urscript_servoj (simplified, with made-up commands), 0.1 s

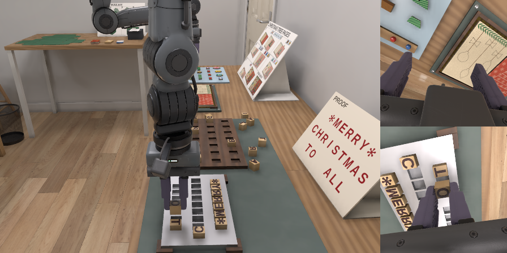R joints -8 92 -85 93 3 -2 21, 27 -609 67, 0 0 -100, -94 35 0, 21. L joints -6 1 -2 107 3 -101 -1, 395 242 147, 0 0 -100, 0 -100 0, 94. Torso joints 694. Base. Camera -122 -1081 465, 32 84 -43, 93 -36 -1
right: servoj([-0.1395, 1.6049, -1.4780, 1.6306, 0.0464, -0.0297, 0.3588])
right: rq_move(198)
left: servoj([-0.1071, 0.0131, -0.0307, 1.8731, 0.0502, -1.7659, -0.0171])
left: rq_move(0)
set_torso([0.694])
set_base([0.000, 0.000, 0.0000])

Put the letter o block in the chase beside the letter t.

right: servoj([-0.1378, 1.5734, -1.4742, 1.5991, 0.0405, -0.0288, 0.3562])
right: rq_move(222)
